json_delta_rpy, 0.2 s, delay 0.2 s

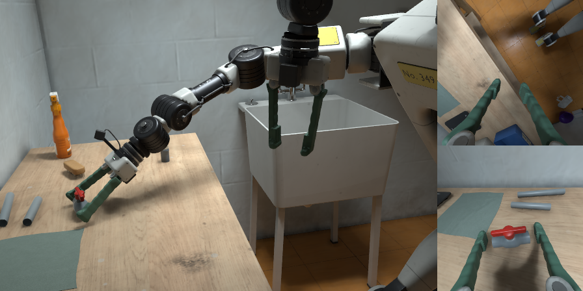R 951 -186 27, 78 28 -56, 33 -94 0, 110. L 508 87 233, 5 -6 -100, -73 68 -7, 46. Camera 767 758 483, -17 -93 -33, -98 19 -4

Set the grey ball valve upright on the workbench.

{"right": {"position": {"x": 0.4, "y": 0.5, "z": -0.3}}, "left": {"position": {"x": 0.7, "y": 0.7, "z": 0.4}, "rotation": {"roll": 0.1, "pitch": 0.0, "yaw": 0.4}}}
